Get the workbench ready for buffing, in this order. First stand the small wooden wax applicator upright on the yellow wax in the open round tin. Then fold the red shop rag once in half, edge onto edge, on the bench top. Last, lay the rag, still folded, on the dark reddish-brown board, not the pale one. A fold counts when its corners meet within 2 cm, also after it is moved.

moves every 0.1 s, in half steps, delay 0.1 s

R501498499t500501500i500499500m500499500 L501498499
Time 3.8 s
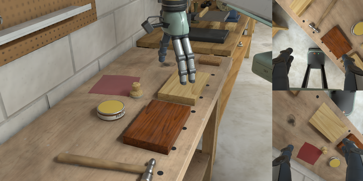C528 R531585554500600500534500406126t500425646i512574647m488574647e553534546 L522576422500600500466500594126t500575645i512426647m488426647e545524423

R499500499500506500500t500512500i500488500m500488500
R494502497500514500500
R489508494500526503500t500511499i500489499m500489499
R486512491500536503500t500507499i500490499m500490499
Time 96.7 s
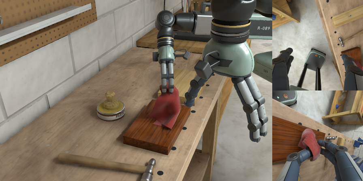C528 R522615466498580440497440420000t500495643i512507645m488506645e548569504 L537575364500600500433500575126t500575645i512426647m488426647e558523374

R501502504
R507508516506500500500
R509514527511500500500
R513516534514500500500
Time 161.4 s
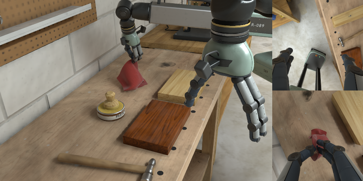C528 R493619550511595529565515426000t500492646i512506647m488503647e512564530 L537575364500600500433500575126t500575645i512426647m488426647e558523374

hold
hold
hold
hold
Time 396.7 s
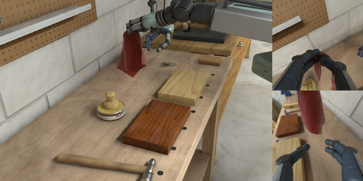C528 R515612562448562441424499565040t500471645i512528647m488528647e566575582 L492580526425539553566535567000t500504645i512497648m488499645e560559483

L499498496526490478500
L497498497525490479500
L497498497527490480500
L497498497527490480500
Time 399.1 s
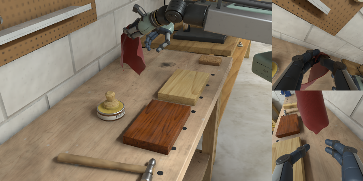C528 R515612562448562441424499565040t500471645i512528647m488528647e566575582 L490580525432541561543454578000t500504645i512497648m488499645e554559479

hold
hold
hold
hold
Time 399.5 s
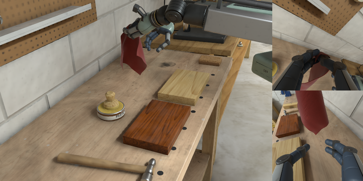C528 R515612562448562441424499565040t500471645i512528647m488528647e566575582 L490580525432541561543454578000t500504645i512497648m488499645e554559479

hold
hold
hold
hold
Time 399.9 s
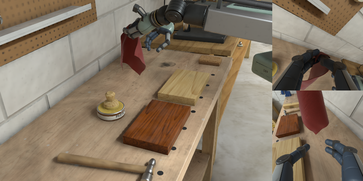C528 R515612562448562441424499565040t500471645i512528647m488528647e566575582 L490580525432541561543454578000t500504645i512497648m488499645e554559479

hold
hold
hold
hold
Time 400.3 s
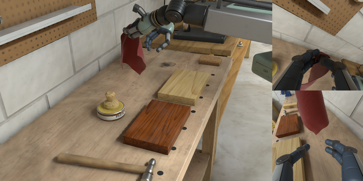C528 R515612562448562441424499565040t500471645i512528647m488528647e566575582 L490580525432541561543454578000t500504645i512497648m488499645e554559479

hold
L501498499497502503500
L501498499494504506500
L501498499488508511500
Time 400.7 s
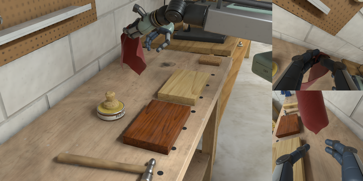C528 R515612562448562441424499565040t500471645i512528647m488528647e566575582 L490580525432541561544455578000t500504645i512497648m488499645e554559479

L500496497483510517500
L500498497475516523500
L500498497468520530500
L502498496459524536500
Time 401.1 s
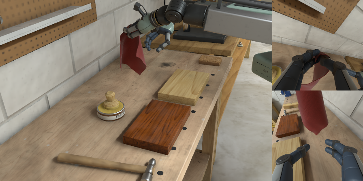C528 R515612562448562441424499565040t500471645i512528647m488528647e566575582 L490580525432541561553470579000t500504645i512497647m488499645e554559479

L502498496455526540500
L501496499449530545500
L501498499445534549500
L501498499439538555500
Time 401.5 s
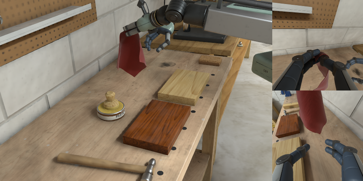C528 R515612562448562441424499565040t500471645i512528647m488528647e566575582 L490580525432541561569506572000t500503645i512498647m488499645e554558479

L500498497435540559500
L500498497433542563500
L500498497430542566500
L500498497428544566500
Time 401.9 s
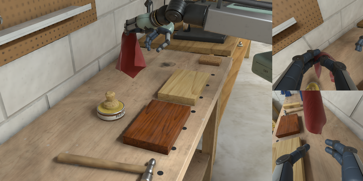C528 R515612562448562441424499565040t500471645i512528647m488528647e566575582 L490580525433541561572555542000t500503645i512499647m488498645e554559479

L500498497428544566500
L501496499428544566500
L500498497428544566500
L500498497429542565500
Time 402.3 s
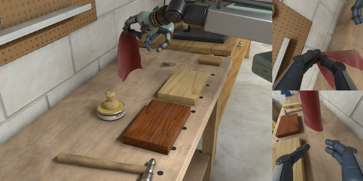C528 R515612562448562441424499565040t500471645i512528647m488528647e566575582 L490580525432541561547588494000t500503644i512500647m488498646e554559479

L500498497432542562500
L501498499435540559500
L501498499438538556500
L501498499442534552500
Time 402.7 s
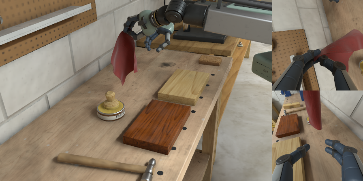C528 R515612562448562441424499565040t500471645i512528647m488528647e566575582 L490580525433541562507586450000t500502644i512500647m488498646e554559479

L500496497448530547500
L500496497455528543500
L500498497461524537500
L500498497467520532500
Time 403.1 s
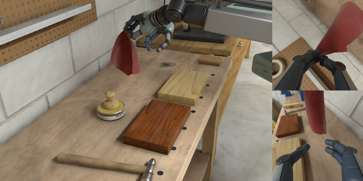C528 R515612562448562441424499565040t500471645i512528647m488528647e566575582 L490580525432541561474565428000t500502644i512501646m488498646e554559479

L501498499473516523500
L501498499481512518500
L501498499488508511500
L500498497494504506500
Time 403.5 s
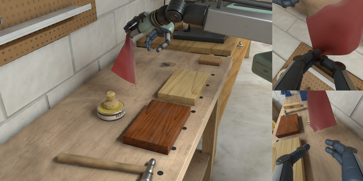C528 R515612562448562441424499565040t500471645i512528647m488528647e566575582 L490580525432541561459548423000t500502644i512501646m488498646e554559479

hold
hold
hold
hold
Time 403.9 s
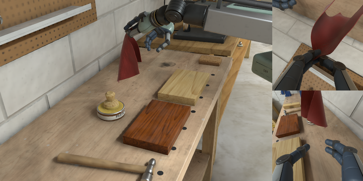C528 R515612562448562441424499565040t500471645i512528647m488528647e566575582 L490580525433541561457546422000t500502644i512501646m488498646e554558479

hold
hold
hold
hold
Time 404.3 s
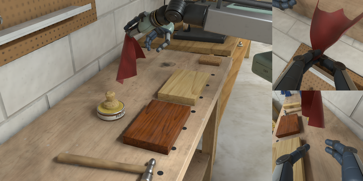C528 R515612562448562441424499565040t500471645i512528647m488528647e566575582 L490580525433541561457546422000t500502644i512501646m488498646e554558479

hold
hold
hold
hold
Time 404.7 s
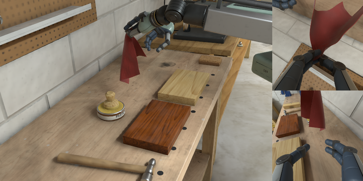C528 R515612562448562441424499565040t500471645i512528647m488528647e566575582 L490580525433541561457546422000t500502644i512501646m488498646e554558479

hold
hold
hold
hold
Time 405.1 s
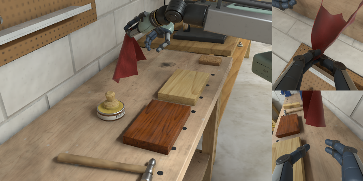C528 R515612562448562441424499565040t500471645i512528647m488528647e566575582 L490580525433541561457546422000t500502644i512501646m488498646e554558479

hold
hold
hold
hold
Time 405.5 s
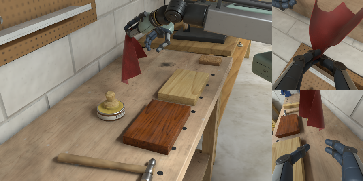C528 R515612562448562441424499565040t500471645i512528647m488528647e566575582 L490580525433541561457546422000t500502644i512501646m488498646e554558479

hold
hold
hold
hold
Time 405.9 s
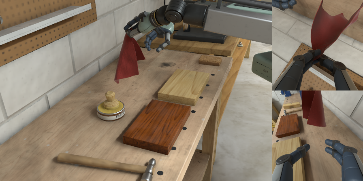C528 R515612562448562441424499565040t500471645i512528647m488528647e566575582 L490580525433541561457546422000t500502644i512501646m488498646e554558479

hold
hold
hold
hold
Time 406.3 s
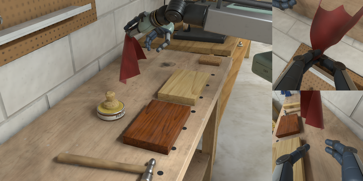C528 R515612562448562441424499565040t500471645i512528647m488528647e566575582 L490580525433541561457546422000t500502644i512501646m488498646e554558479

hold
hold
hold
hold
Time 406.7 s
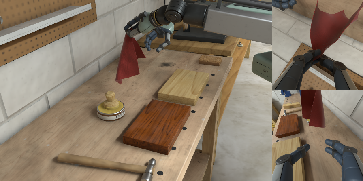C528 R515612562448562441424499565040t500471645i512528647m488528647e566575582 L490580525433541561457546422000t500502644i512501646m488498646e554558479

hold
hold
hold
hold
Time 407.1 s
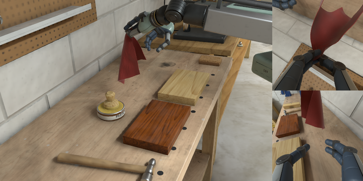C528 R515612562448562441424499565040t500471645i512528647m488528647e566575582 L490580525433541561457546422000t500502644i512501646m488498646e554558479

hold
hold
hold
hold
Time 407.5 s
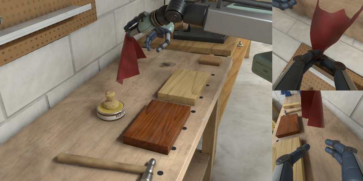C528 R515612562448562441424499565040t500471645i512528647m488528647e566575582 L490580525433541561457546422000t500502644i512501646m488498646e554558479

hold
hold
hold
hold
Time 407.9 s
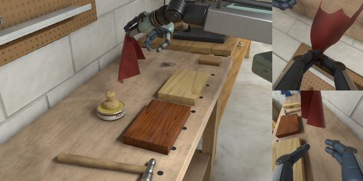C528 R515612562448562441424499565040t500471645i512528647m488528647e566575582 L490580525433541561457546422000t500502644i512501646m488498646e554558479

hold
hold
hold
hold
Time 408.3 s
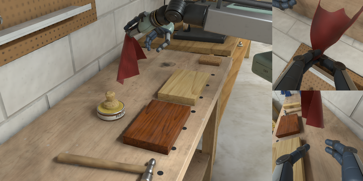C528 R515612562448562441424499565040t500471645i512528647m488528647e566575582 L490580525433541561457546422000t500502644i512501646m488498646e554558479

hold
hold
R497496494500506500500t500502500i500498500m500498500 L500498500499494501500
R495494489499514501500t500507499i500495499m500495499 L500500503499486501500
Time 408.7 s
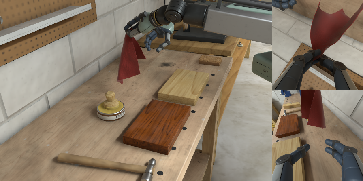C528 R515612562448562441424499565040t500471645i512528647m488528647e567575582 L490580525433541561457546422000t500502644i512501646m488498646e554558479

R491492481497524503500t500503499i500497499m500498499 L498500507500478500500
R488490478498532504500t500507499i500494499m500494499 L497500511500472500500
R485488476498538504500t500498501i500501501m500501501 L495500513500468500500
R484488474498540504500i500502501 L494500514500464500500
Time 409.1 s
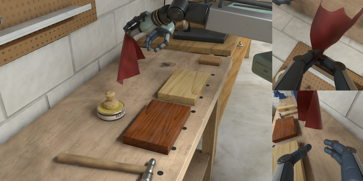C528 R513611559439560448435499576030t500476645i512523646m488523646e571575574 L489580527425541552468546417000t500502644i512501646m488498646e558559486

R484488474498540504500 L495502515500464500500
R484488474498540504500t500498500 L495500515501464501500
R482488475498540504500m500501500 L495500513501464501500
R484490477498538504500 L494500511501466501500
